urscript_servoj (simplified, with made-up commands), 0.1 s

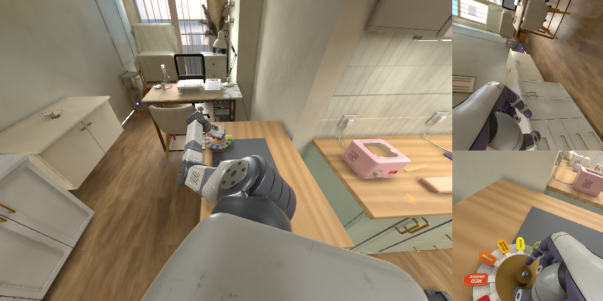R joints 45 23 65 61 -72 -80 98, 343 -788 73, 11 -36 -93, -94 -35 3, 24, tips 14 20 124, 15 74 125, 6 43 71, -10 40 62, -21 39 56. L joints 93 93 -80 125 99 -49 -48, 480 339 324, 55 15 -82, -35 93 -6, 12, tips 15 -28 125, 16 -66 126, 7 -43 74, -10 -40 66, -22 -39 59. Torso joints 782. Base. Head -73 42. Camera 75 -80 640, 22 -71 -67, -96 -29 0
right: servoj([0.7817, 0.4026, 1.1431, 1.0625, -1.2504, -1.3946, 1.7133])
right: rq_move(192)
right: set_thumb([0.014, 0.020, 0.124])
right: set_index([0.015, 0.074, 0.125])
right: set_middle([0.006, 0.043, 0.071])
right: set_ring([-0.010, 0.040, 0.062])
right: set_little([-0.021, 0.039, 0.056])
left: servoj([1.6241, 1.6197, -1.4013, 2.1791, 1.7267, -0.8503, -0.8395])
left: rq_move(224)
left: set_thumb([0.015, -0.028, 0.125])
left: set_index([0.016, -0.066, 0.126])
left: set_middle([0.007, -0.043, 0.074])
left: set_ring([-0.010, -0.040, 0.066])
left: set_little([-0.022, -0.039, 0.059])
set_torso([0.782])
set_base([0.000, 0.000, 0.0000])
set_head([-1.2716, 0.7330])

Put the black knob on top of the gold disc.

right: servoj([0.7941, 0.4023, 1.1346, 1.0870, -1.2537, -1.4112, 1.6884])
right: set_thumb([0.015, 0.019, 0.124])
right: set_index([0.015, 0.074, 0.126])
right: set_middle([0.007, 0.043, 0.074])
right: set_ring([-0.010, 0.040, 0.064])
right: set_little([-0.021, 0.039, 0.060])
left: servoj([1.6240, 1.6203, -1.4014, 2.1790, 1.7273, -0.8500, -0.8404])
left: set_thumb([0.015, -0.027, 0.125])
left: set_index([0.015, -0.066, 0.126])
left: set_ring([-0.010, -0.040, 0.065])
left: set_little([-0.021, -0.039, 0.059])
set_head([-1.2687, 0.7328])
